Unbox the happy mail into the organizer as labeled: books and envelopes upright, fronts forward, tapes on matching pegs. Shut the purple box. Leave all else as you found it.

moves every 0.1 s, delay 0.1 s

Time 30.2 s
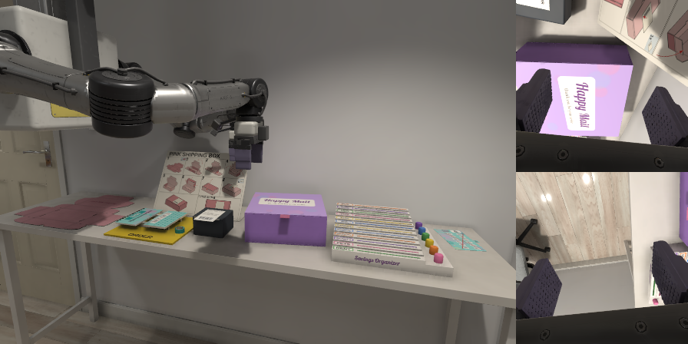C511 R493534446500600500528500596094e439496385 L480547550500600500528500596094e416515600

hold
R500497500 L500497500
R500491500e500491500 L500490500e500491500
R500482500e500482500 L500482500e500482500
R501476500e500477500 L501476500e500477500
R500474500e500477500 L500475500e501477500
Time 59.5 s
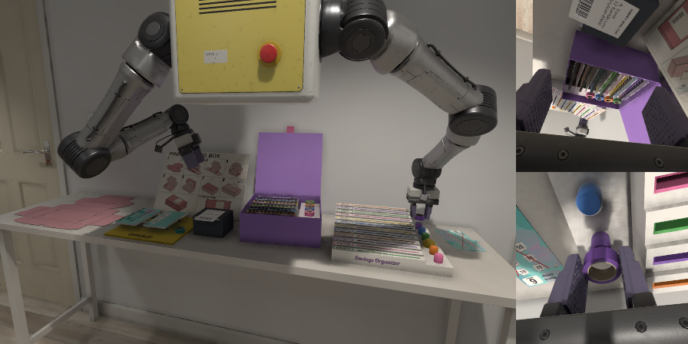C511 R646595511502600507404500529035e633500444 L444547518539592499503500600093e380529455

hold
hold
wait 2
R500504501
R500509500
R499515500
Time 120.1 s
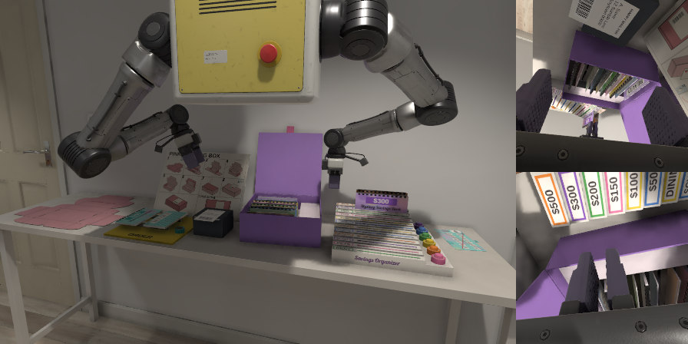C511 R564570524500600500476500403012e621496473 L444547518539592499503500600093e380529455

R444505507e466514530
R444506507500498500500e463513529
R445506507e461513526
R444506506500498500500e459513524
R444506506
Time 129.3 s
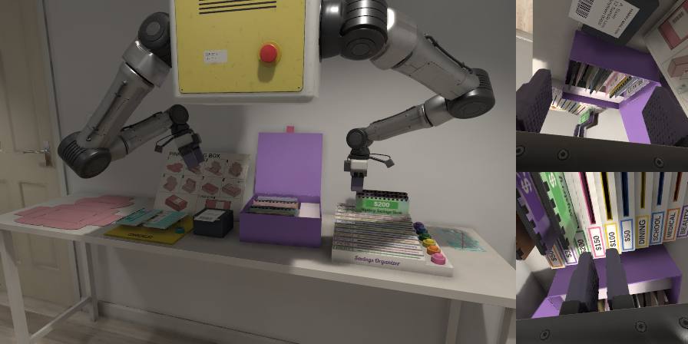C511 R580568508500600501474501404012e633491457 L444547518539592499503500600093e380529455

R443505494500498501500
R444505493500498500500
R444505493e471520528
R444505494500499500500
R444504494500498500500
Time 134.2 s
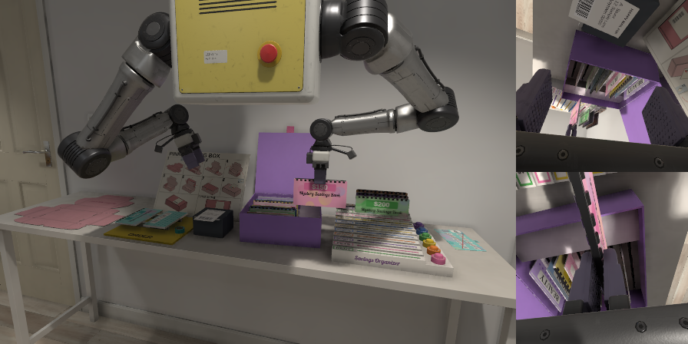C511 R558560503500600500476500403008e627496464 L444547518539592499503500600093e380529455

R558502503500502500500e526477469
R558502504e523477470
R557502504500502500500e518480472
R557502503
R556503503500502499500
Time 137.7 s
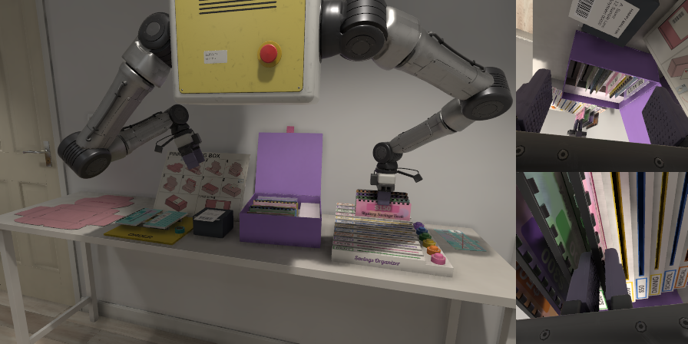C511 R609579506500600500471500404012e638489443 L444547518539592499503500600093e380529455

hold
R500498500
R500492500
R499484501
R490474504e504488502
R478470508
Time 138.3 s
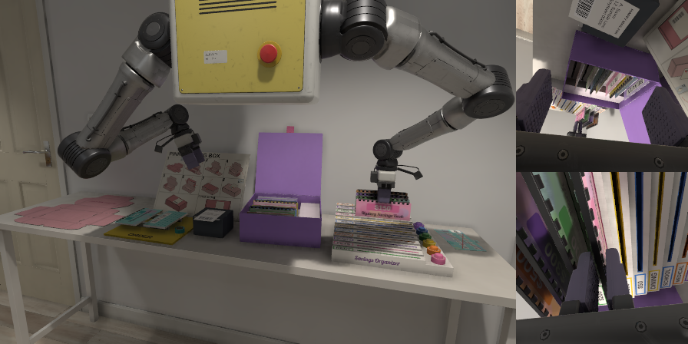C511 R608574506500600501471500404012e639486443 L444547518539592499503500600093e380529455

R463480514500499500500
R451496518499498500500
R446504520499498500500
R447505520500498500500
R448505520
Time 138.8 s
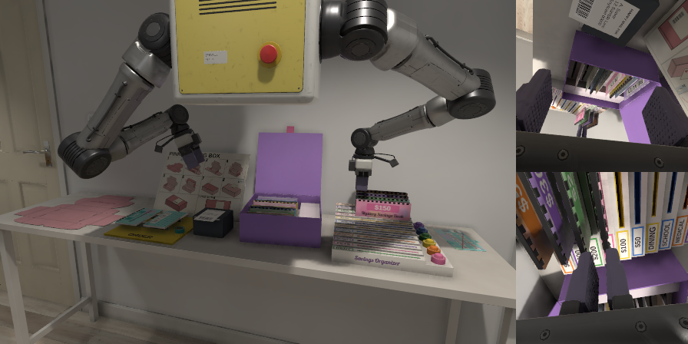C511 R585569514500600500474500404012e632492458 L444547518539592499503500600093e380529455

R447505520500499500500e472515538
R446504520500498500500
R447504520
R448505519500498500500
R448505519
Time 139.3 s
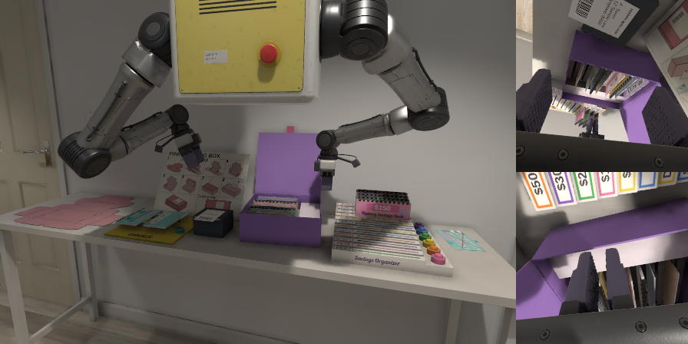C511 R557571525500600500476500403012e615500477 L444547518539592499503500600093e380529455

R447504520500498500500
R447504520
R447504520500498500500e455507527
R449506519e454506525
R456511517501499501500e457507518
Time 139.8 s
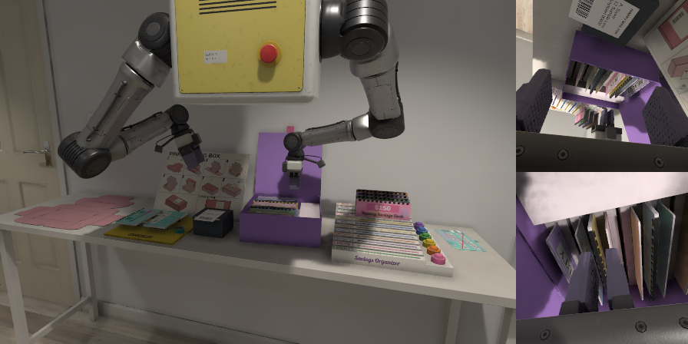C511 R528574536500600499480500402012e590506493 L444547518539592499503500600093e380529455

R466517512
R481518506500499500500
R494515502
R500509501
R501505500
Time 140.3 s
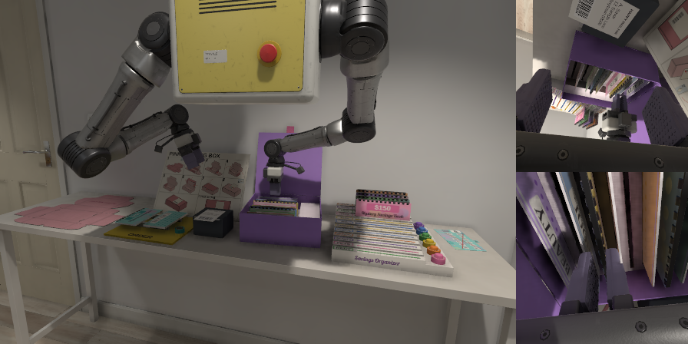C511 R516581540500600500481500402012e579509495 L444547518539592499503500600093e380529455

hold
hold
hold
hold
R500507500
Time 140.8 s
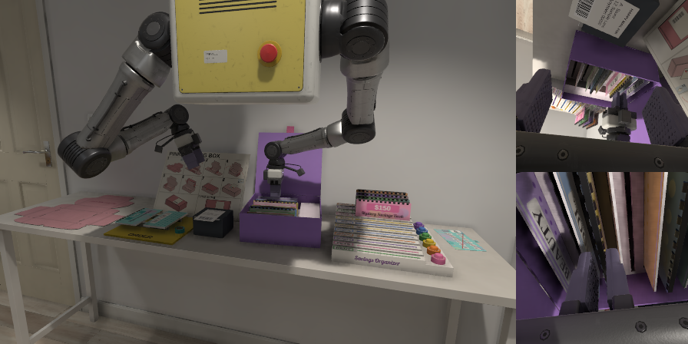C511 R516582540500600500481500402012e579510495 L444547518539592499503500600093e380529455

R500514500
R500518500
R500518500
R499513500
R499506500
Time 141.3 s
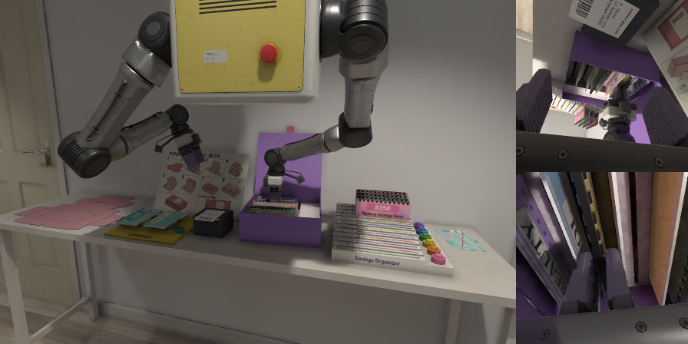C511 R516590540500600500481500402012e575513493 L444547518539592499503500600093e380529455

R500502500
hold
hold
hold
R501500500500500500488
hold
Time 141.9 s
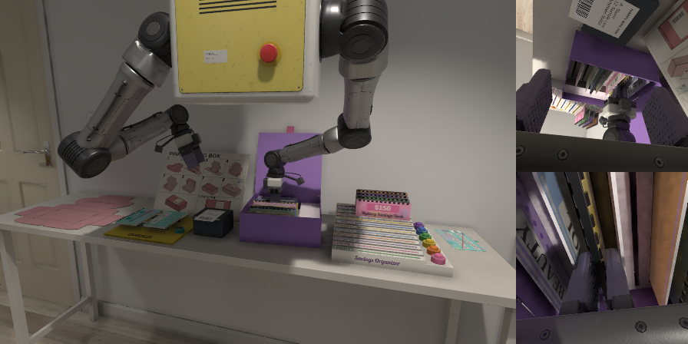C511 R516591540500600500481500402012e575513493 L444547518539592499503500600093e380529455

R500500500
hold
R499498500
R500492500
R500483500
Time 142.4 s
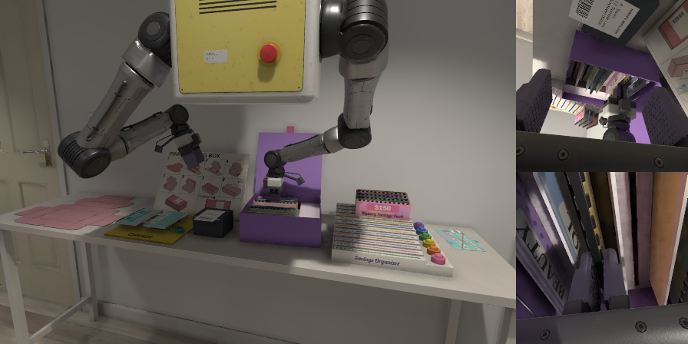C511 R516590540500600500481500402008e576513493 L444547518539592499503500600093e380529455

R501470501
R500459501
R502450499500500500500e519478509
R505448496e522476508
R518456487e531480499
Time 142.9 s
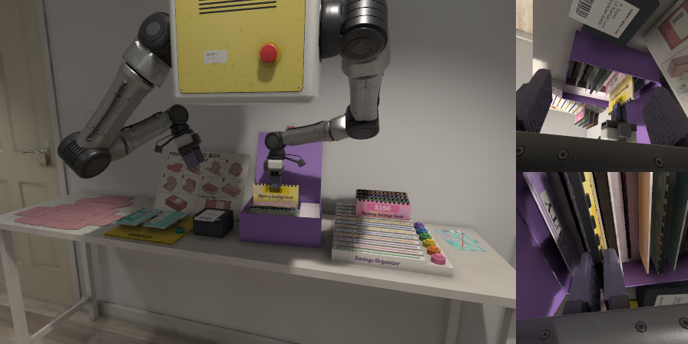C511 R517567540500600500481500402008e585503497 L444547518539592499503500600093e380529455

R531469477500501500500e541486488
R540486469499502500500e546492478
R544498466499502500500e545496472
R545504464
R546504465500501500500
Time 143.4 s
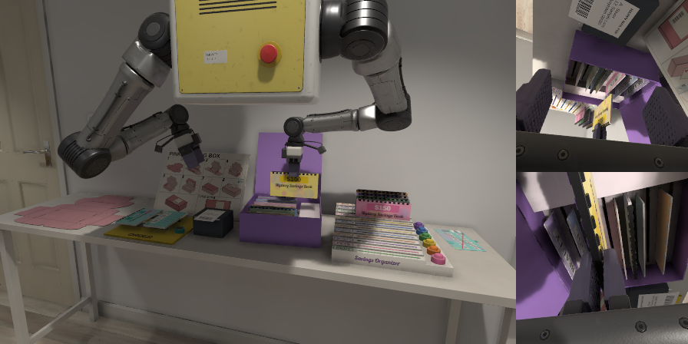C511 R538560524500600500479500402008e608499485 L444547518539592499503500600093e380529455

R547504468500502500500
R548504471
R550504474499501500500
R551503477499502500500
R553503481
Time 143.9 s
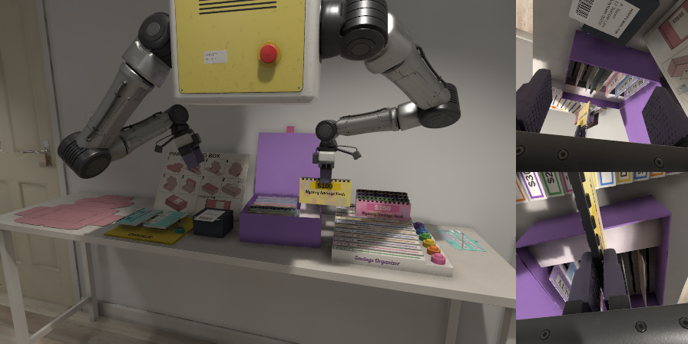C511 R564562509500600500476500403008e628494463 L444547518539592499503500600093e380529455

R554503484500502499500e526480462
R555503487e522480464
R555503490500502500500e519480465
R556503491500502500500
R554504492
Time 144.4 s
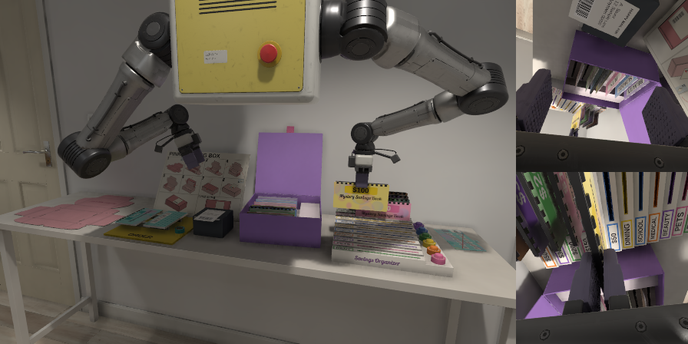C511 R594563502500600500473500404008e640483443 L444547518539592499503500600093e380529455

R542512494500501500500
R527519496500501500500
R513518498
R505512499
R500507500
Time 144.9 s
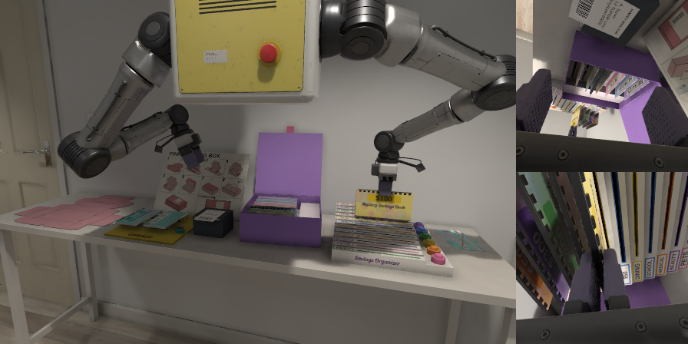C511 R607571500500600500472500404008e641483438 L444547518539592499503500600093e380529455

hold
hold
R500500500
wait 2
R501500499501500502500
R501501499502501504500
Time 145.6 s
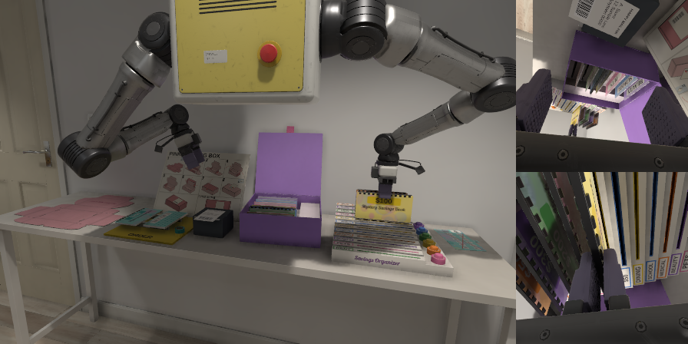C511 R607572500500600500472500404008e641483438 L444547518539592499503500600093e380529455

R502503498501501503500
R502505499
R502506499
R501506499499499499500
R498511500499499497500
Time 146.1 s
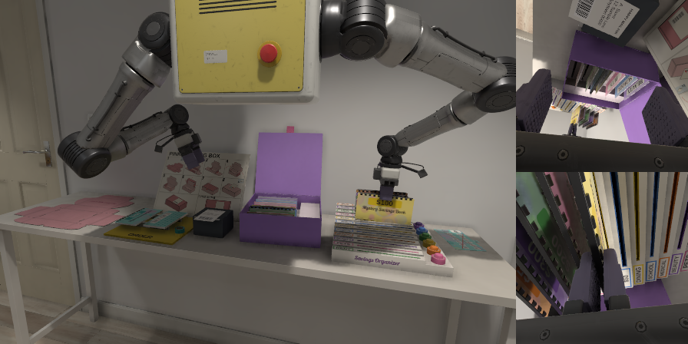C511 R608574499496600501471500404008e641484437 L444547518539592499503500600093e380529455

R496516502499500497500
R497516501
R499512500500500499500
R500507500
hold
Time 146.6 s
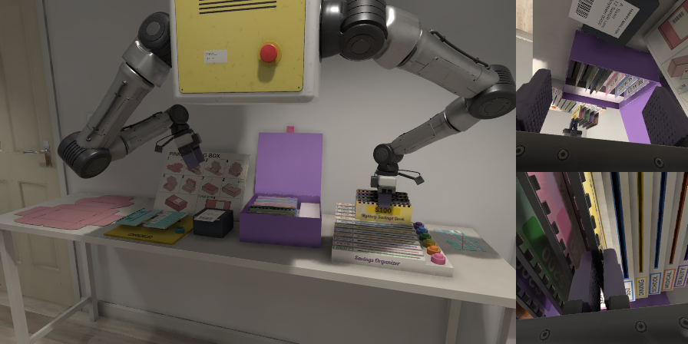C511 R607581499500600500471500404008e639488440 L444547518539592499503500600093e380529455

hold
hold
R500500500500500500510
R500500500500500500504
hold
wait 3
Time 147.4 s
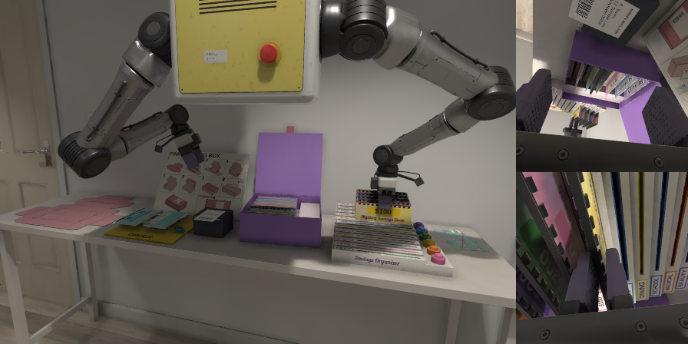C511 R607581499500600500471500404012e639488440 L444547518539592499503500600093e380529455

R500496500
R500488500
R494478502
R483470504
R469474507500499500500e500494511
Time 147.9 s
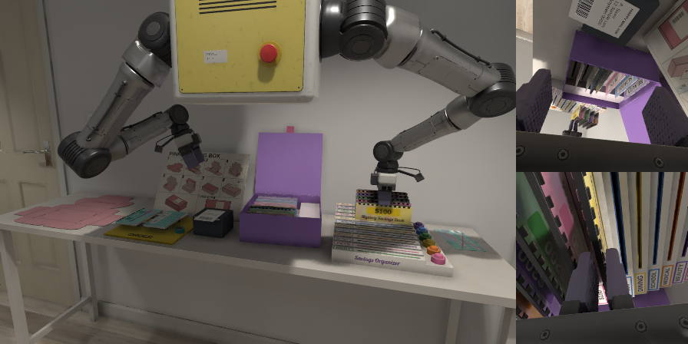C511 R605574500500600500471500404012e640485439 L444547518539592499503500600093e380529455

R455488510500498500500
R447500512
R444504512500498500500
R444504512
R444503512500498500500
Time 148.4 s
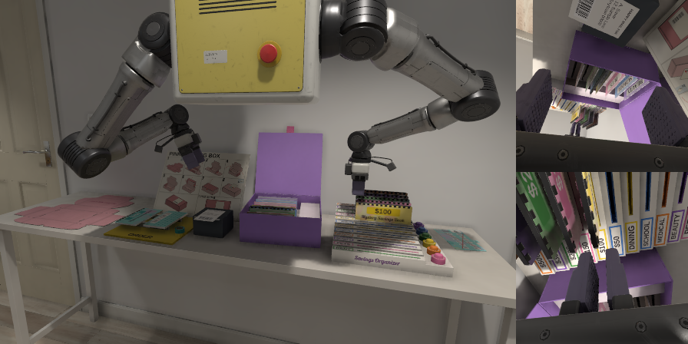C511 R580570505500600500474500403012e632493455 L444547518539592499503500600093e380529455

R445504512e472519537
R445504512500499501500
R446503513500498501500
R445504512500498500500
R445504512500498500500
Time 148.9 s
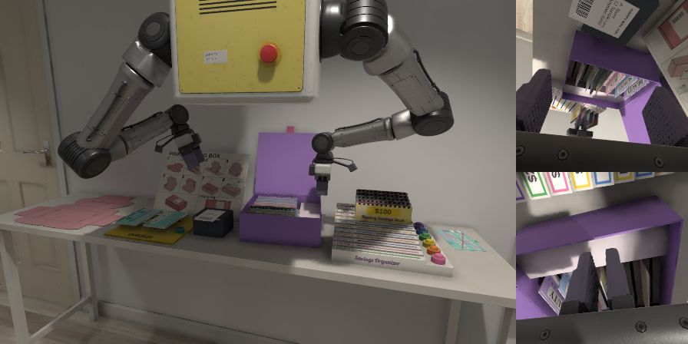C511 R550572512500600500477500403012e615504474 L444547518539592499503500600093e380529455

R444503512
R445503512500498500500
R445504512e454510527
R452508511500499500500
R465516508500499500500
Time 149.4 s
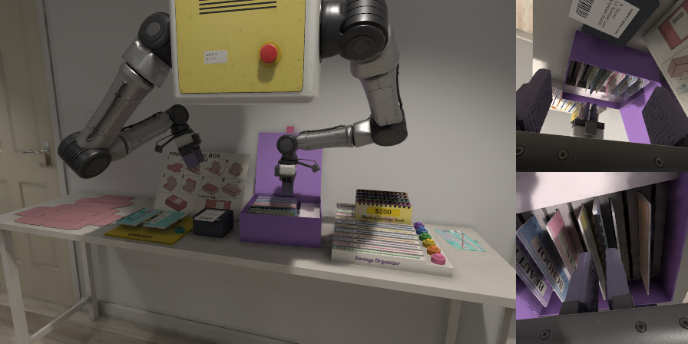C511 R520574519500600500480500402012e591511488 L444547518539592499503500600093e380529455

R479520504
R492516501
R499509501
R501504500
R500502500
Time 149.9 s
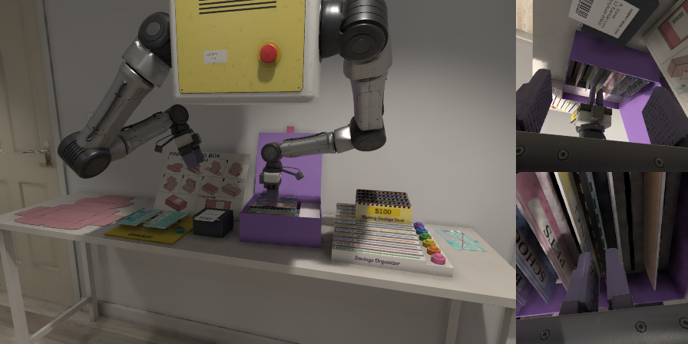C511 R512582520500600500481500402012e584515488 L444547518539592499503500600093e380529455

hold
hold
hold
R500506500
R500514500
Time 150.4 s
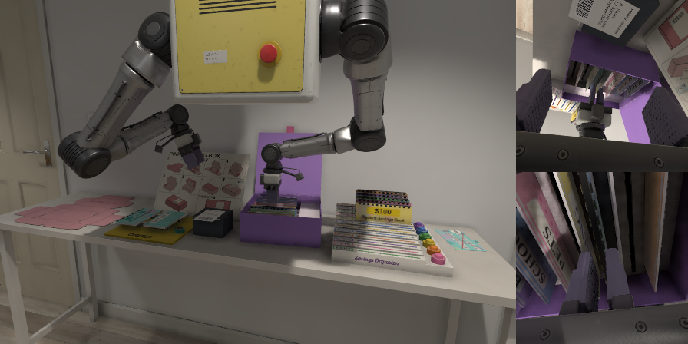C511 R512583520500600500481500402012e584515488 L444547518539592499503500600093e380529455

R499519499
R500519499
R501513500
R500506501
hold
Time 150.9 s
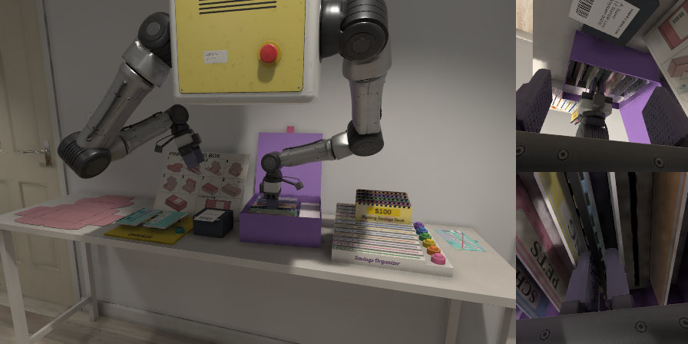C511 R512591520500600500481500402012e582518487 L444547518539592499503500600093e380529455

hold
hold
R501500500500500500488
hold
hold
hold
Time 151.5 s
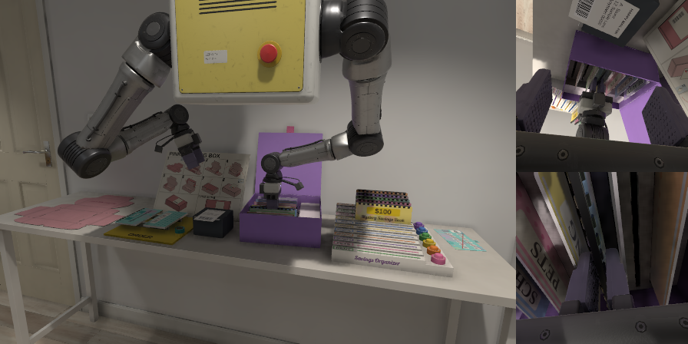C511 R512591520500600500481500402012e582518486 L444547518539592499503500600093e380529455

hold
hold
R500499500
R500492500
R500483500
R500470500
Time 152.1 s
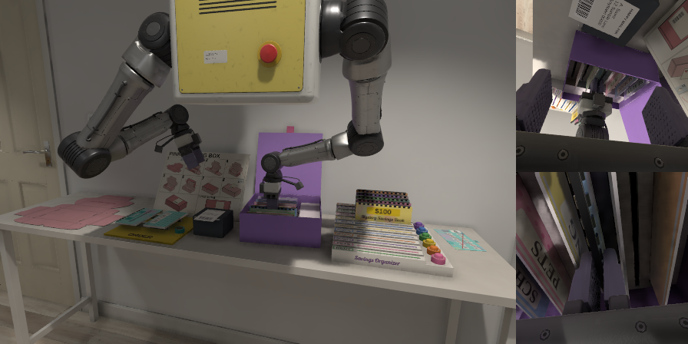C511 R512589520500600500481500402008e583517487 L444547518539592499503500600093e380529455

R501459500
R505451499e518479509
R513451496e523477507
R530464492500501500500
R545479487
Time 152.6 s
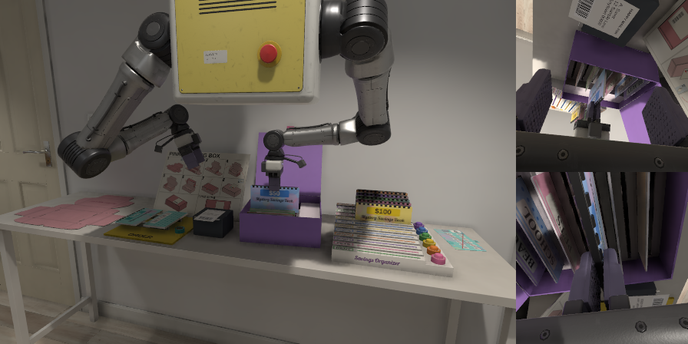C511 R516566519500600500481500402008e594507489 L444547518539592499503500600093e380529455

R554491484500502500500
R555496484
R554497485499502500500
R554497485
R555497485500502500500
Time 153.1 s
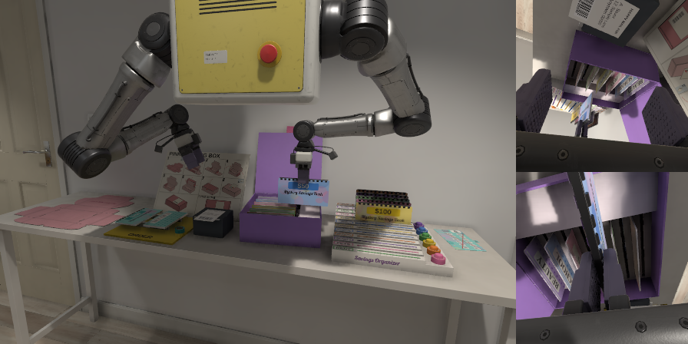C511 R545561511500600500477500403008e619500473 L444547518539592499503500600093e380529455

R555497484e537478462
R554497484500502500500
R554496485
R554497484500502500500
R555497484
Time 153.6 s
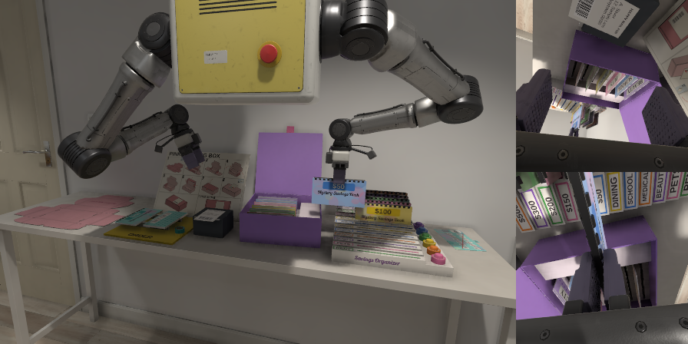C511 R574560503500600500475500403008e636488450 L444547518539592499503500600093e380529455

R554498484500502499500
R553501485
R546514487500501500500
R536527490500501500500
R521530494
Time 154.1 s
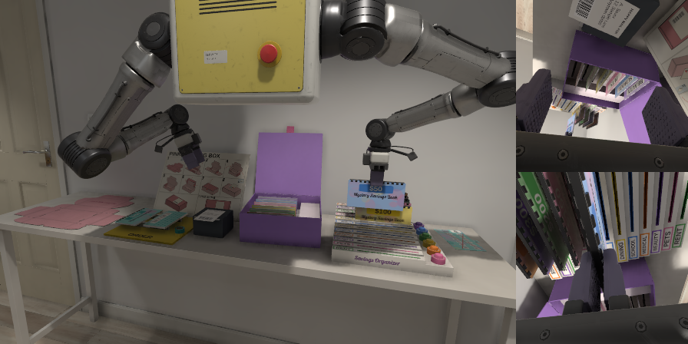C511 R602563495500600500472500404008e643481433 L444547518539592499503500600093e380529455

R508525498e498506504
R501516500
R500508501
hold
hold
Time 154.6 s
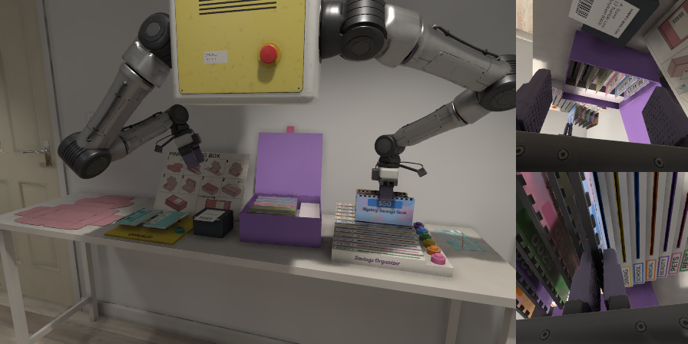C511 R605573494500600500472500404008e642483434 L444547518539592499503500600093e380529455

hold
R500500499500501502500
R501502498501501504500
R502504498501500503500
R502505499
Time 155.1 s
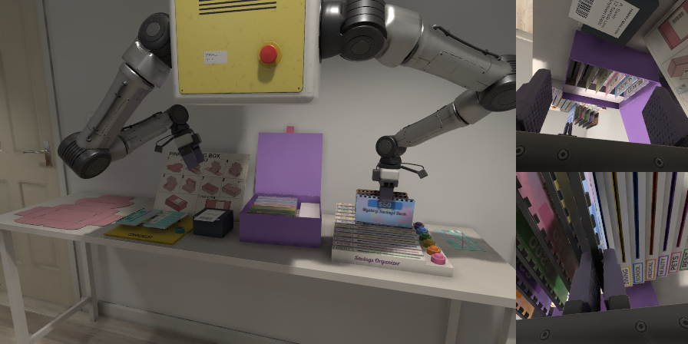C511 R606573493497600501471500404008e642483433 L444547518539592499503500600093e380529455

R501505500
R501506499500500499500
R499511500499500497500
R497516501499500497500
R497516501499500498500
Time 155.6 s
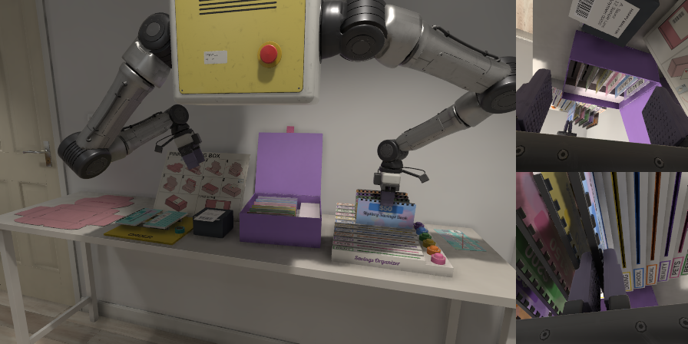C511 R606578493499600500471500404008e641486435 L444547518539592499503500600093e380529455

R499512500
R500507500
hold
hold
hold
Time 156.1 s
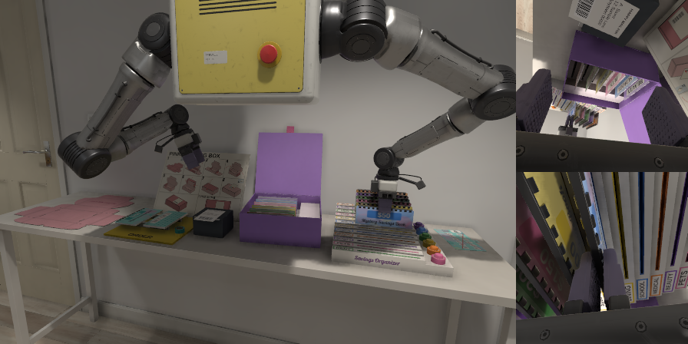C511 R605582493500600500471500404008e640488437 L444547518539592499503500600093e380529455

R500500500500500500510
R500500500500500500504
hold
hold
hold
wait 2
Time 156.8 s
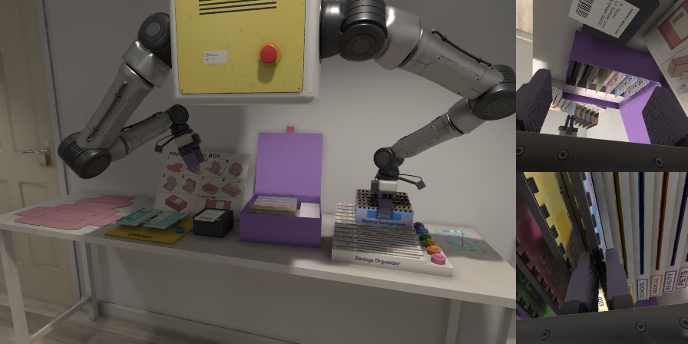C511 R605582493500600500471500404012e640488437 L444547518539592499503500600093e380529455

hold
R500496500
R500488500
R494478502
R484470505
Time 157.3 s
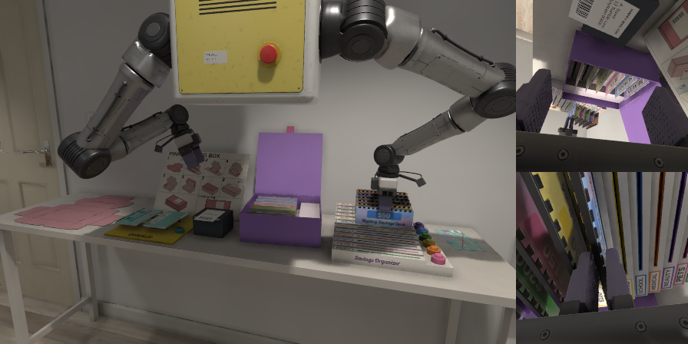C511 R604577493500600500471500404012e641486436 L444547518539592499503500600093e380529455

R470473511500499500500
R457487516500498500500
R448499519500498500500e485518536
R445503519500498500500e481520539
R447503519e477521539
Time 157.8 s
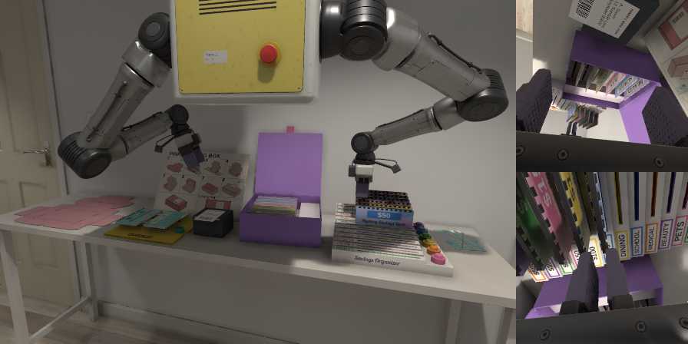C511 R581571502500600500474500403012e635492450 L444547518539592499503500600093e380529455

R447504518500499500500e474522538
R446504518500498500500e471521538
R446503518500498501500
R447503519500498501500
R447503519
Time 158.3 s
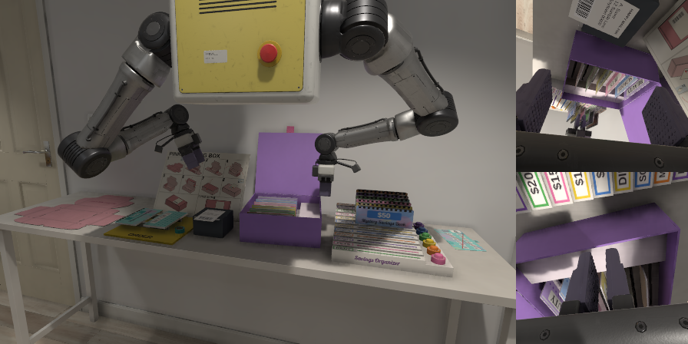C511 R553573512500600500477500403012e619503470 L444547518539592499503500600093e380529455

R447503519500498500500
R447503518
R447503518500498500500
R447503519e454509528
R453507517501499500500e457507523
